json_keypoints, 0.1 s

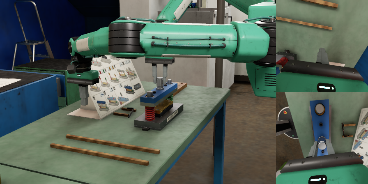R 513 0 162, 0 1 -100, 99 11 1, 28. L 715 250 121, 0 0 -100, 100 0 0, 0. Base. Camera -45 1349 513, 42 -87 -26, -90 -43 -3
{"right": {"points": [512.2, -1.6, 282.0, 488.8, -2.8, 161.9, 536.6, 2.6, 162.1]}, "left": {"points": [715.1, 249.5, 241.0, 725.2, 250.0, 121.0, 705.2, 250.1, 121.0]}, "base": [0.0, 0.0, 0.000]}

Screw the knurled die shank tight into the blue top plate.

{"right": {"points": [512.2, -2.1, 282.2, 490.7, -2.6, 162.1, 534.2, 1.4, 162.2]}, "left": {"points": [714.8, 249.1, 241.4, 725.0, 249.8, 121.4, 704.9, 249.9, 121.4]}}
